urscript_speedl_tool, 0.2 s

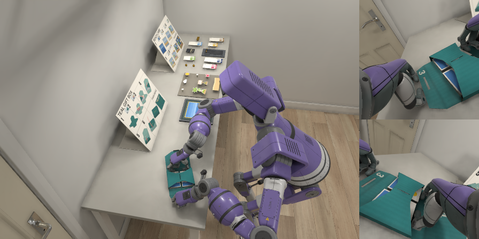R -53 1163 777, 1 99 -17, -99 -1 -11, 20, tips 17 22 107, 17 71 108, 6 43 74, -10 40 66. L -31 1167 607, -3 99 16, 99 1 13, 10, tips 17 -29 106, 17 -65 108, 7 -43 74, -10 -40 66. Base. Camera 1163, -3 71 71, 100 4 0

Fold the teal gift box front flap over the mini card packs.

speedl(in_tool([-0.019, 0.000, -0.006, 0.05, -0.13, -0.13]), a=5) # right
rq_move(223) # right
set_thumb([0.001, 0.015, -0.014]) # right
set_index([0.006, -0.012, -0.020]) # right
set_middle([0.000, 0.000, -0.015]) # right
set_ring([0.000, 0.000, -0.010]) # right
speedl(in_tool([0.001, 0.003, -0.001, 0.06, 0.18, -0.08]), a=5) # left
rq_move(228) # left
set_thumb([0.006, -0.001, 0.000]) # left
set_index([0.000, 0.000, 0.000]) # left
set_middle([0.000, 0.000, 0.000]) # left
set_ring([0.000, 0.000, 0.000]) # left
set_base([0.000, 0.000, 0.00])
